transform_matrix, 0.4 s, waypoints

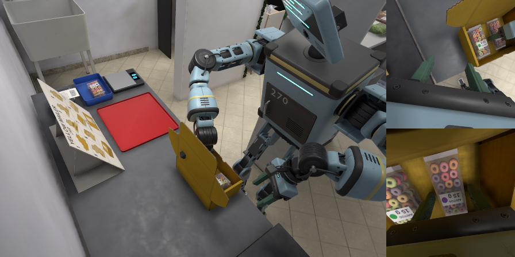R 515 -46 880, 1 1 -100, 0 -100 -1, 68. L 499 218 1064, 35 -25 -90, -58 -81 0, 65. Base. Camera 936 369 1734, -45 -53 -72, -81 58 9
right matrix: 1.000 -0.001 0.007 0.515 -0.001 -1.000 0.007 -0.046 0.007 -0.007 -1.000 0.880; gripper: 0.068
left matrix: 0.735 -0.580 0.350 0.499 -0.523 -0.815 -0.252 0.218 0.432 0.002 -0.902 1.064; gripper: 0.065
base: 0.000 0.000 0.000

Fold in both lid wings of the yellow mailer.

right matrix: 0.996 0.085 0.038 0.513 0.085 -0.996 0.016 -0.053 0.039 -0.012 -0.999 0.984
left matrix: 0.731 -0.587 0.348 0.500 -0.529 -0.809 -0.255 0.218 0.432 0.002 -0.902 1.065
